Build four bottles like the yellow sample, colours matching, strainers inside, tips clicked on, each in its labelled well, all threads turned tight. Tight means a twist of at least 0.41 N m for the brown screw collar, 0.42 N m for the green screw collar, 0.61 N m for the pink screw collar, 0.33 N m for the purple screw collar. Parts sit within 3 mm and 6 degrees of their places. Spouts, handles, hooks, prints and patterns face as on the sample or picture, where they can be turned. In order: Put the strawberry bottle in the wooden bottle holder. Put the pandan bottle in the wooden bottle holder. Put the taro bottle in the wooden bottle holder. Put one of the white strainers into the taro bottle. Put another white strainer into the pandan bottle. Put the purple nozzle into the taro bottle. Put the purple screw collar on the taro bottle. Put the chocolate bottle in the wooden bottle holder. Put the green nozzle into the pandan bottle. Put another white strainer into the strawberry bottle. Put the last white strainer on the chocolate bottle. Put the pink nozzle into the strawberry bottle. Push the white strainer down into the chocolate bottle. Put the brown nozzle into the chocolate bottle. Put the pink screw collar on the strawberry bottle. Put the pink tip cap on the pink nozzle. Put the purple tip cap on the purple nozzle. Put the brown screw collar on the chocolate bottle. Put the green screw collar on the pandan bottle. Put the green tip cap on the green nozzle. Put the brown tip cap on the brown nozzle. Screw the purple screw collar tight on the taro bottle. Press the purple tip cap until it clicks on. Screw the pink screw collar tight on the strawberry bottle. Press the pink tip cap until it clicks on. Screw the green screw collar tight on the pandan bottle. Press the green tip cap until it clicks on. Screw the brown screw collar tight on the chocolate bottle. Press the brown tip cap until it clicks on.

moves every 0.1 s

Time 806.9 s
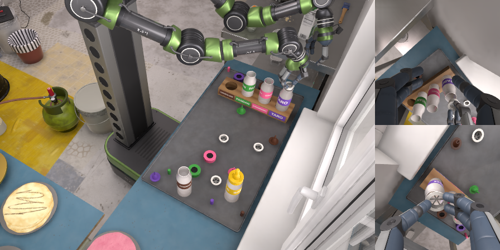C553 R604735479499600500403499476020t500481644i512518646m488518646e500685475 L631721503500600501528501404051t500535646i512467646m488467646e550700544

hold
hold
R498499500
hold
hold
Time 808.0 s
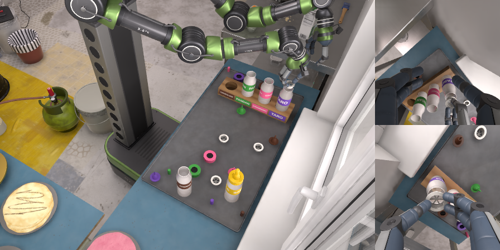C553 R605735480500600500403500475020t500481644i512518646m488518646e501684476 L631721503500600501528501404051t500535646i512467646m488467646e550700544

R498500499
R498502499
R498505499
R498508499
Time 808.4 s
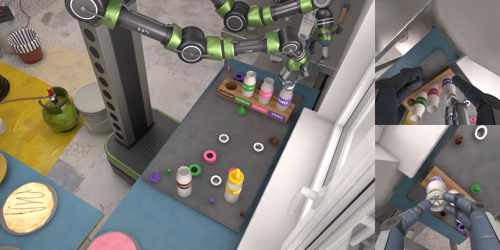C553 R605736480500600500403500475020t500481644i512518646m488518646e501684476 L631721503500600501528501404051t500535646i512467646m488467646e550700544

R498511499
R498511499
R498509499499500499500
R498506500
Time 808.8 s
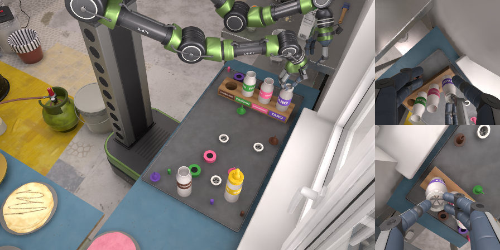C553 R605740480500600500403500475021t500481644i512518646m488518646e501684476 L631721503500600501528501404051t500535646i512467646m488467646e550700544

Rt500514495i500489496m500490496
R498501500500500500500t500501499i500500499m500500499
Rt500493501i500508500m500507500
Rt500491501i500510500m500509500 L498499499t500496500i500504500m500504500
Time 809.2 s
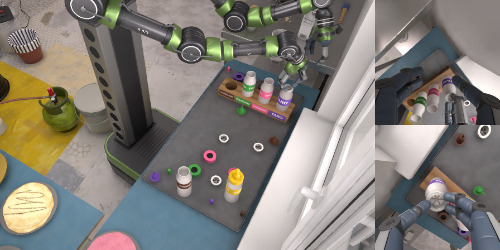C553 R605741480500600499403500475023t500480644i512519646m488520646e501685476 L631721503500600501528501404051t500535646i512467646m488467646e550700544

R497495500t500490502i500510501m500509501 L496500496t500496499i500502500m500502500
R496491499500501500500t500495501i500505501m500505501 L492502491500501500500t500489498i500508499m500508499
R488485494500502500500t500497500i500503500m500503500 L484505482499503500500t500497500i500502500m500502500
R478483488500503500500 L476508472499504500500t500491498i500508499m500508499
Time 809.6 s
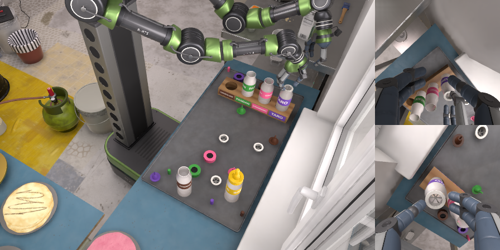C553 R604739479500600500403500476040t500471646i512528647m488528647e500686476 L629722500500600501527501404038t500527644i512472646m488472646e549701543

R463487478500505500500 L467512461500506499500t500503501i500499501m500499501
R450494470500507500500 L460515452500507499500
R440503464500508500500 L456517446500508500500
R436509462500509500500 L454518443499509500500
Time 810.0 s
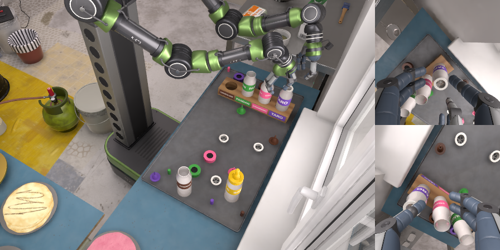C553 R589736470501600500401500484042t500470645i512529647m488529646e489701473 L616728484500600501519501402041t500529645i512472647m488471647e542706537

R434513461500509500500 L454520443499509500500i500499500
R434514461500509501500 L455524445499509500500
R434515461500509501500 L456528446500508500500
R435515461500509501500 L457533448500508500500
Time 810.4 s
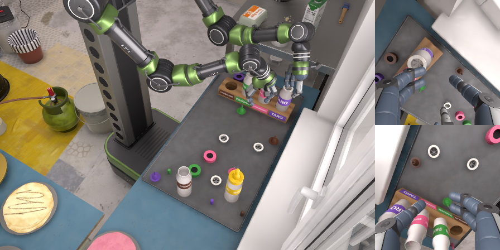C553 R568741457501600500400501494042t500470645i512529647m488529646e472715469 L602736466500600501509501400042t500530645i512471647m488471647e535709531

R435515461500509501500 L459537449500507500500
R435515460500509501500 L460541451499507500500
R435515461500509500500 L461544452499507500500
R435515461500509500500 L461545453499507500500
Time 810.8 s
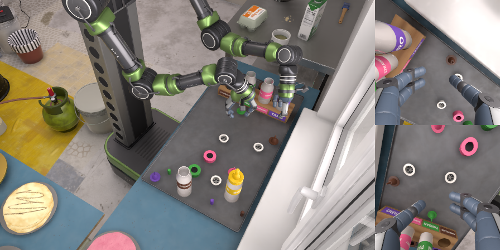C553 R547746445501600500400501504042t500470645i512529647m488529646e455724467 L590749450500600500501500400042t500530645i512471647m488471647e528711526

R436515462500510500500 L462544453499507500500
R436514462500509501500 L463543455499507500500
R436514462500509501500 L467538460499506500500
R436514461500509501500 L472533466499506499500
